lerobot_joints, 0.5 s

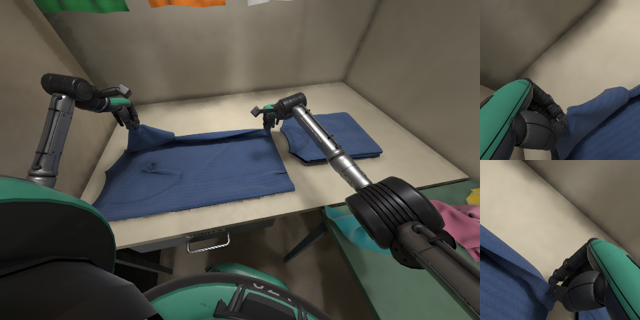R joints 61 -4 -47 51 27 -53 12, 664 83 906, 12 6 -99, 88 46 14, 0, tips 16 39 124, 22 52 126, 2 47 124, -12 47 122, -27 49 110. L joints 3 47 30 108 40 -86 13, 440 528 984, 1 0 -100, -92 -39 -1, 0, tips 17 -48 121, 16 -60 127, 3 -52 124, -12 -48 122, -28 -50 110. Torso joints 290. Base. Head 17 46. Camera 111 23 1340, 61 21 -77, 29 -96 -2
{"right_j1.pos": 61.2, "right_j2.pos": -4.1, "right_j3.pos": -46.8, "right_j4.pos": 51.2, "right_j5.pos": 26.8, "right_j6.pos": -53.1, "right_j7.pos": 12.5, "right_grip.pos": 0, "right_thumb_x.pos": 15.9, "right_thumb_y.pos": 39.5, "right_thumb_z.pos": 124.4, "right_index_x.pos": 22.2, "right_index_y.pos": 51.9, "right_index_z.pos": 126.2, "right_middle_x.pos": 2.4, "right_middle_y.pos": 46.7, "right_middle_z.pos": 124.2, "right_ring_x.pos": -12.5, "right_ring_y.pos": 47.3, "right_ring_z.pos": 122.0, "right_little_x.pos": -27.3, "right_little_y.pos": 49.1, "right_little_z.pos": 109.6, "left_j1.pos": 3.1, "left_j2.pos": 46.7, "left_j3.pos": 29.8, "left_j4.pos": 107.6, "left_j5.pos": 40.0, "left_j6.pos": -85.8, "left_j7.pos": 13.5, "left_grip.pos": 0, "left_thumb_x.pos": 16.6, "left_thumb_y.pos": -48.3, "left_thumb_z.pos": 121.1, "left_index_x.pos": 16.4, "left_index_y.pos": -60.5, "left_index_z.pos": 126.7, "left_middle_x.pos": 2.8, "left_middle_y.pos": -52.3, "left_middle_z.pos": 124.3, "left_ring_x.pos": -12.3, "left_ring_y.pos": -48.5, "left_ring_z.pos": 122.0, "left_little_x.pos": -28.1, "left_little_y.pos": -50.3, "left_little_z.pos": 109.5, "t1.pos": 289.6, "forward.pos": 0.0, "left.pos": 0.0, "turn_left.pos": 0.0, "pan.pos": 17.1, "tilt.pos": 45.7}

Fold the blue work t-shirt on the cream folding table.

{"right_j1.pos": 60.5, "right_j2.pos": -2.3, "right_j3.pos": -48.3, "right_j4.pos": 54.1, "right_j5.pos": 27.1, "right_j6.pos": -53.3, "right_j7.pos": 14.1, "right_grip.pos": 0, "right_thumb_x.pos": 19.4, "right_thumb_y.pos": 71.5, "right_thumb_z.pos": 108.2, "right_index_x.pos": 18.9, "right_index_y.pos": 30.8, "right_index_z.pos": 116.3, "right_middle_x.pos": 4.4, "right_middle_y.pos": 40.3, "right_middle_z.pos": 120.6, "right_ring_x.pos": -12.5, "right_ring_y.pos": 47.4, "right_ring_z.pos": 122.1, "right_little_x.pos": -27.2, "right_little_y.pos": 49.0, "right_little_z.pos": 109.6, "left_j1.pos": 0.8, "left_j2.pos": 45.5, "left_j3.pos": 31.9, "left_j4.pos": 110.5, "left_j5.pos": 39.9, "left_j6.pos": -86.8, "left_j7.pos": 13.7, "left_grip.pos": 0, "left_thumb_x.pos": 18.7, "left_thumb_y.pos": -69.5, "left_thumb_z.pos": 109.1, "left_index_x.pos": 19.7, "left_index_y.pos": -36.7, "left_index_z.pos": 117.2, "left_middle_x.pos": 4.8, "left_middle_y.pos": -45.7, "left_middle_z.pos": 121.3, "left_ring_x.pos": -12.3, "left_ring_y.pos": -48.4, "left_ring_z.pos": 122.0, "left_little_x.pos": -28.0, "left_little_y.pos": -50.3, "left_little_z.pos": 109.5, "t1.pos": 289.4, "forward.pos": -0.1, "left.pos": -0.1, "turn_left.pos": 0.0, "pan.pos": 17.1, "tilt.pos": 45.7}
